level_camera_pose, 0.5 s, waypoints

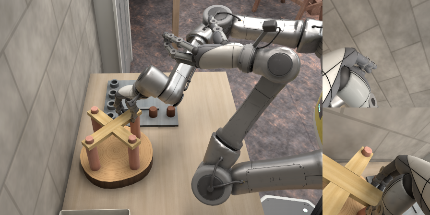R -122 837 840, -3 100 -3, -72 0 69, 36, tips 14 22 134, 26 75 136, 7 75 136, -11 46 60. L 70 419 717, -44 -11 89, 88 -24 40, 104, tips 9 10 133, 25 -112 135, 6 -113 135, -11 -113 131. Camera 1024, 0 69 72, 100 0 0
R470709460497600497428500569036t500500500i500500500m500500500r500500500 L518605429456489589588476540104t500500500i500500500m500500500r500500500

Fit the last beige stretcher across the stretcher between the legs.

R471702461496600496428500570047t499494500i500508499m500508500r500499503 L517605429
